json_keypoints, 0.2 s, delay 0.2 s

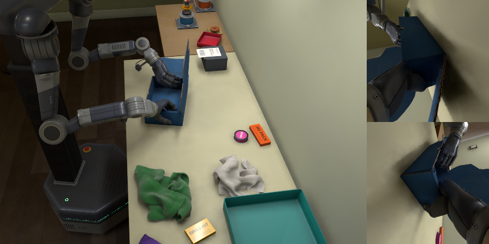R 488 -127 28, 57 6 -82, -4 100 5, 4, tips 15 38 122, 21 57 124, 4 57 124, -12 58 120, -27 58 110. L 487 111 30, 82 5 -58, -4 100 2, 0, tips 12 -40 125, 23 -52 125, 3 -52 124, -12 -52 122, -28 -51 109. Base. Camera 652 -1177 1034, -7 72 -69, 99 10 0
{"right": {"points": [419.5, -134.8, 125.7, 488.8, -139.2, 27.1, 487.9, -115.2, 28.3], "thumb": [14.9, 37.7, 122.4], "index": [21.3, 56.5, 124.0], "middle": [4.0, 56.9, 123.7], "ring": [-12.1, 57.6, 120.2], "little": [-27.0, 57.9, 109.6]}, "left": {"points": [389.4, 105.4, 99.4, 486.9, 121.0, 30.6, 487.7, 101.0, 30.1], "thumb": [11.5, -40.0, 124.7], "index": [22.6, -51.8, 124.5], "middle": [3.4, -52.1, 124.4], "ring": [-12.1, -52.3, 121.6], "little": [-28.2, -51.4, 109.3]}, "base": [0.0, 0.0, 0.000]}

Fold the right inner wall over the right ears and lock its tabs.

{"right": {"points": [427.8, -143.8, 130.7, 491.0, -135.6, 28.5, 489.4, -115.8, 31.1], "thumb": [19.8, 59.7, 113.2], "index": [19.9, 45.5, 119.4], "middle": [4.7, 49.0, 120.0], "ring": [-11.8, 56.4, 119.8], "little": [-27.2, 55.8, 108.6]}, "left": {"points": [391.0, 107.5, 86.1, 490.3, 121.6, 19.5, 490.9, 101.6, 19.2], "thumb": [18.6, -73.1, 108.7], "index": [20.1, -38.9, 118.6], "middle": [4.9, -44.7, 120.8], "ring": [-11.7, -49.0, 120.3], "little": [-27.2, -50.0, 108.9]}, "base": [0.0, 0.1, 0.000]}
